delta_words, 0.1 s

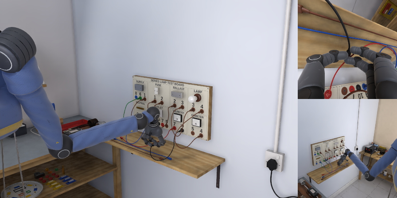R 22 716 1758, 2 89 46, -88 -20 43, 0, tips 0 -10 158, 15 16 162, -15 2 158. Base. Camera 1577, 0 24 97, 100 1 0

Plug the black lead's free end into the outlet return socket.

R left 3 down 3 near 11 tipnear 8 tipleft 4t500510494i500487493m500495498 B500500500
